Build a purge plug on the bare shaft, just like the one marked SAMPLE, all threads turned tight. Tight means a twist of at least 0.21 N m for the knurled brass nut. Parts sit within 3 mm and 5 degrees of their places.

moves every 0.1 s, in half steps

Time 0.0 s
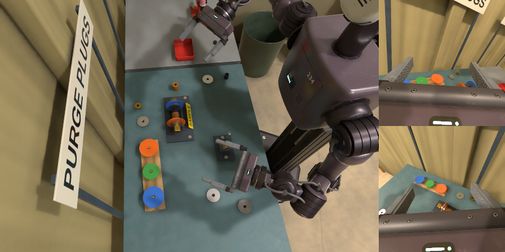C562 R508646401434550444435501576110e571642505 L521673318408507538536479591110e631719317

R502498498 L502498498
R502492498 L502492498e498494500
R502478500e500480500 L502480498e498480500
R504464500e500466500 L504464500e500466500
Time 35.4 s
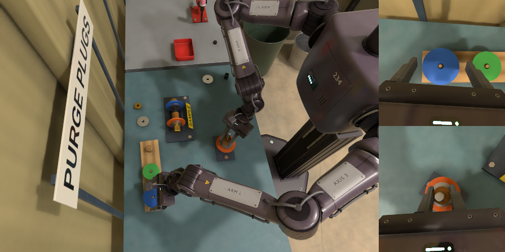C562 R544731356465586464429500570031e542646449 L471737303446584495491500600095e570648275

hold
hold
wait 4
L504498502
hold
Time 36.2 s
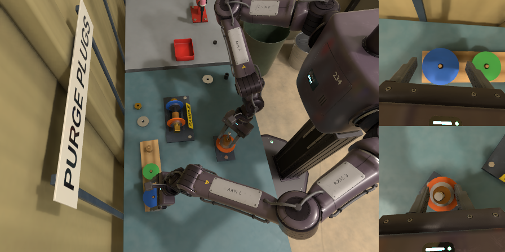C562 R544731356465587465429500570049e542646449 L471737303446584495491500600095e570648275

hold
hold
R511492509
R520482520
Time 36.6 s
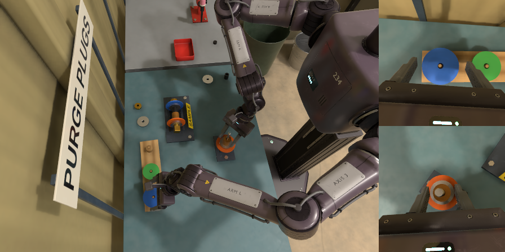C562 R545730358465587464429500570049e542646449 L471737303446584495491500600095e570648275

R527466543500502500500 L502496502
R529456564500506498490
R513452580500508498500
R494454590500508500500
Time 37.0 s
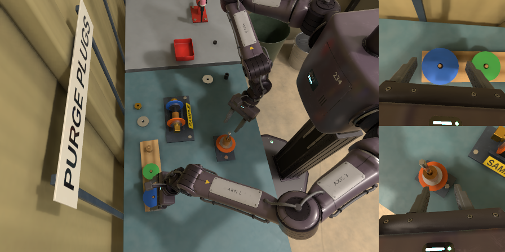C562 R549722370464587466431500573048e547641461 L471737304446584495491500600095e570648275

R475462594500506500500
R463470594500506500500e592472615
R455474594500508500500e601478600 Le497498506
R455480594500508500500
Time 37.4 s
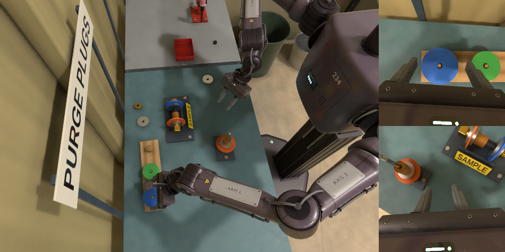C562 R540714393462587468436501576039e566635486 L471737304446584495491500600095e570648275

R459488596502508500500
R467496599502508498500
R478502602500508500500
R492510604500508500500
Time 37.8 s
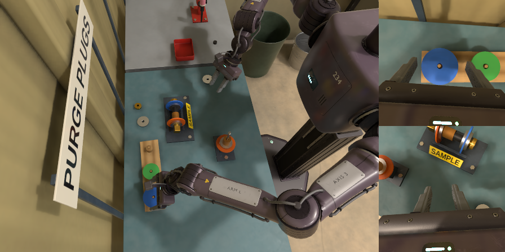C562 R534714415461587470440501580039e592636500 L471737304446584495491500600095e570647276

R515520600502508500500
R534526594502508500500e621506512
R548534588500508500500
R556540579500506500500
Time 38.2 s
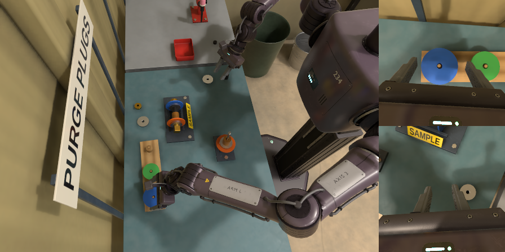C562 R541721435459587472445501583039e621637502 L471737304446584495491500600095e570647276

R558550573502506498500
R553556566502508500500
R543562561500508500500e546492489
R532564552500506500500e521500494
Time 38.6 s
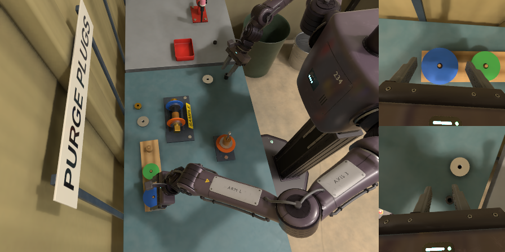C562 R552734450459587475449501586039e637634499 L471737304446584495491500600095e570647276

R518550536500504500500
R507532523
R503516508
R502504500
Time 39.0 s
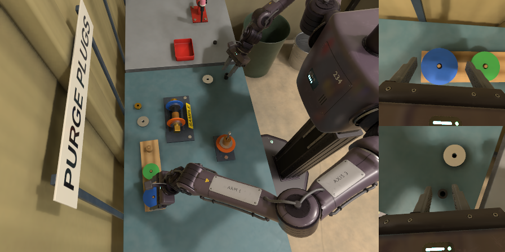C562 R553740454458587475450501587039e637634499 L471737304446584495491500600095e570647276

R502498498502502500500
hold
R502498498500500500500
hold
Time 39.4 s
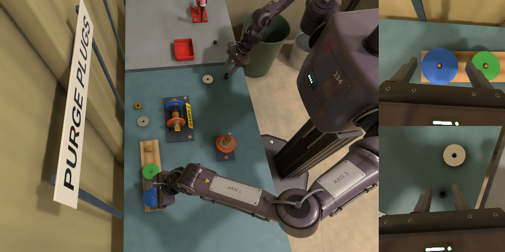C562 R553740454458588476451500587039e637634499 L471737304446584495491500600095e570647276

hold
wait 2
L502498496
R502498496
hold
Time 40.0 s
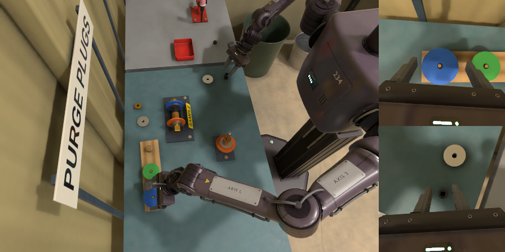C562 R553740454458588476451500587039e637634499 L471737304446584495491500600095e570647276

hold
hold
R502504498
R502514500e475496507
R502524500e458494511
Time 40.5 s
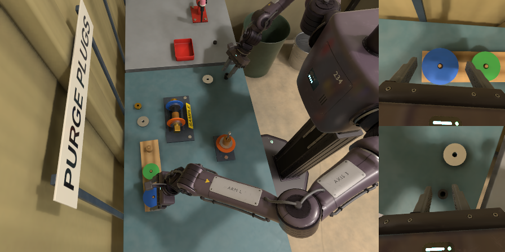C562 R553742454458588476451500587039e635634500 L471737303446584495491500600095e570647276

R502532500e448492512 L502500498
R502526500e457496509
R502516498e469496507
R502506498e486502502
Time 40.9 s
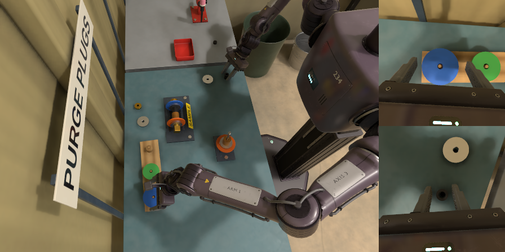C562 R553748454458588476451501587039e626632502 L471737303446584495491500600095e570647276

Re492502501
hold
R502498498500500500462
hold
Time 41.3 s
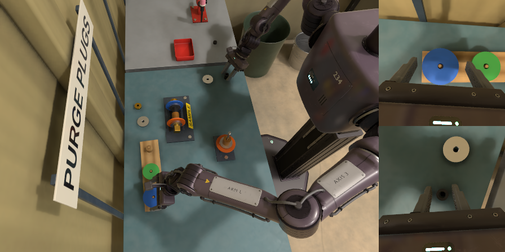C562 R553748454458588476451501587039e626632502 L471737303446584495491500600095e570647275

hold
hold
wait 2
R502498500
hold
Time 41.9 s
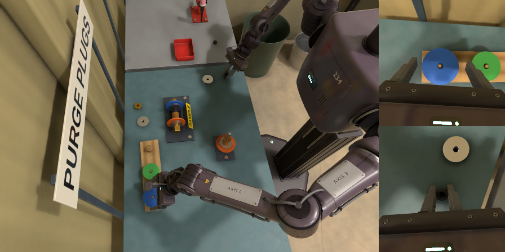C562 R553748454458588476451501587021e626632502 L471737303446584495491500600095e570647276

hold
hold
R500484498e498490500
R497470494e504486498
R482454478500496500500e502488500
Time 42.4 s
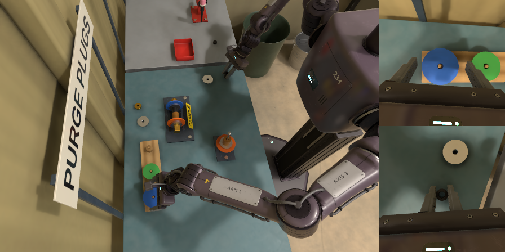C562 R552745454458588476451501587021e627630501 L471737304446584495491500600095e570647275

R464440460500494500500e494504501
R454436445500494500500e471512505
R451440432500492500500
R454444424500492500500
